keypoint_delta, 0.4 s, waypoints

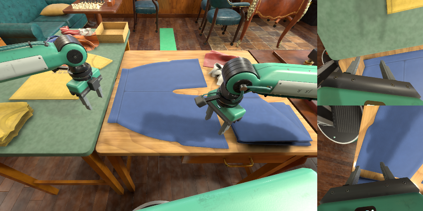R 201 431 297, 0 100 -1, -44 1 90, 61. L -252 416 398, 0 100 1, 36 -1 93, 61. Base. Head -12 48. Camera 1298, 0 75 67, 100 0 0

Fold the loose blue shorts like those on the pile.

R539527476464500499536501500 L540537503472500496528500503 B500500500
